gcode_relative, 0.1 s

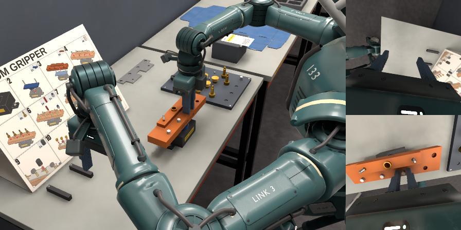R 434 -28 81, 0 0 -100, 0 -100 0, 18. L 435 362 171, 1 1 -100, 100 -2 1, 76. Base. Camera 75 758 699, 37 -71 -60, -89 -46 0

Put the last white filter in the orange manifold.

T1 G91 G1 X-0.4 Y-4.8 Z5.0
